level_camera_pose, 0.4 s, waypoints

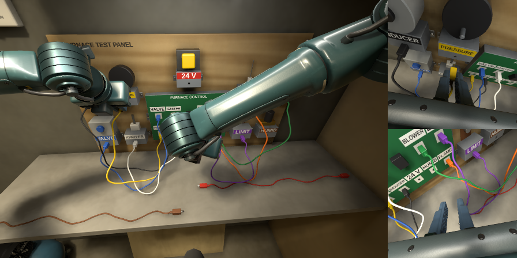R 30 308 342, 24 72 65, 93 1 -36, 20. L -214 210 405, -7 69 72, 100 1 9, 12. Base. Head 0 35. Camera 477, 0 58 81, 100 0 0
R507577335524572565593501464020 L447553351493569572600501509012 B500500500 E500500

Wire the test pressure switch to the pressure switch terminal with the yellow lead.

L446553355493569572600501509000 B499500500
